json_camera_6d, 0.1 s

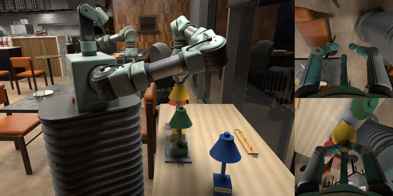R 150 -80 973, 2 94 33, -100 4 -4, 12, tips 0 -13 146, 12 7 146, -13 8 146. L -104 -188 1410, 3 95 32, 40 28 -87, 29, tips 0 23 146, 20 -11 146, -19 -11 146. Base. Camera 559, -3 -95 -32
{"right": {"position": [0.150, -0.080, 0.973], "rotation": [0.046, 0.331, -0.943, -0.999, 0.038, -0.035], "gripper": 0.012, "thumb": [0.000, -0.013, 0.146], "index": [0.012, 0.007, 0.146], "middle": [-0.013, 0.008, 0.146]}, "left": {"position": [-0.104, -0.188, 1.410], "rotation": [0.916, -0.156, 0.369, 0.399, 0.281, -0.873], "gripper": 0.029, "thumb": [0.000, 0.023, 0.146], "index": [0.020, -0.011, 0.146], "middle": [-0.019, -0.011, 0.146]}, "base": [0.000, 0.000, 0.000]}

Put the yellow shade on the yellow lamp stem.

{"right": {"position": [0.150, -0.063, 0.978], "rotation": [0.045, 0.330, -0.943, -0.999, 0.038, -0.035], "gripper": 0.000, "thumb": [0.000, 0.003, 0.138], "index": [-0.007, -0.003, 0.134], "middle": [0.006, -0.004, 0.134]}, "left": {"position": [-0.104, -0.188, 1.410], "rotation": [0.916, -0.154, 0.369, 0.399, 0.281, -0.873], "gripper": 0.029, "thumb": [0.000, 0.023, 0.146], "index": [0.020, -0.011, 0.146], "middle": [-0.019, -0.011, 0.146]}, "base": [0.000, 0.000, 0.000]}
